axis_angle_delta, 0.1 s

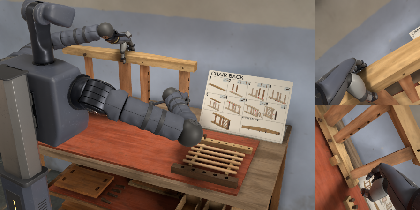R 601 -245 171, 42 -18 -89, 79 55 27, 15, tips 15 26 125, 15 67 125, 7 44 74, -10 40 66, -22 39 60. L 643 91 370, 25 -3 -97, -96 -16 -25, 72, tips 15 0 124, 21 -87 125, 4 -87 126, -13 -87 121, -27 -89 109. Base. Camera -824 -1064 1000, 75 50 -43, 55 -83 -1

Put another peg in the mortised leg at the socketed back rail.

right position: 0.7 -4.1 -2.3; rotation: 0.21 0.92 -0.34 9.3; gripper: 1.5; thumb: 0.0 0.0 0.0; index: 0.0 0.0 0.0; middle: 0.0 0.0 0.0; ring: 0.0 0.0 0.0; little: 0.0 0.0 0.0
left position: 0.0 0.0 0.0; rotation: -0.53 0.44 0.73 0.1; gripper: 5.6; thumb: 0.1 -2.8 -0.1; index: 0.0 1.0 0.0; middle: 0.0 0.3 -0.1; ring: 0.1 0.2 0.0; little: 0.0 0.3 0.1
base: 0.0 0.0 0.0
